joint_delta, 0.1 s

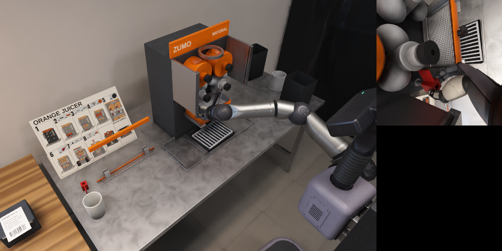R joints 115 -4 67 59 73 53 32, 688 145 980, 87 48 -6, 19 -47 -86, 21, tips 13 21 104, 20 55 105, 5 55 105, -9 36 47. Torso joints 606. Base. Camera -126 694 1775, 62 -40 -68, -54 -84 0

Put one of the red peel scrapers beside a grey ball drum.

R490487502467507494479485t502520494i498488496m500490497r500500500 B500500500
